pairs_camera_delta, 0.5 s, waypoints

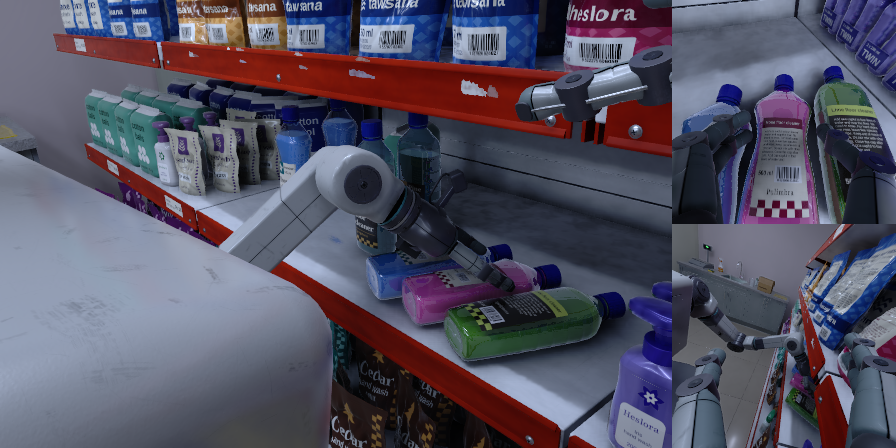R 156 -108 321, -62 -11 78, 65 -62 43, 126, tips 0 -75 146, 12 74 147, -12 74 147. L 206 59 779, 79 48 38, 22 36 -91, 71, tips 0 45 146, 12 -44 147, -12 -43 146. Camera 422, -6 -92 -38

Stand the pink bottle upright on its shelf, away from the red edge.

R: position x=+0 y=+0 z=+1 rotation rx=+0.0 ry=+0.0 rz=-0.1 | L: position x=+8 y=+29 z=+15 rotation rx=-0.2 ry=-0.5 rz=+1.0 grip=+1 thumb thumb_x=+0 thumb_y=+0 thumb_z=+0 index index_x=+0 index_y=+0 index_z=+0 middle middle_x=+0 middle_y=-1 middle_z=+0
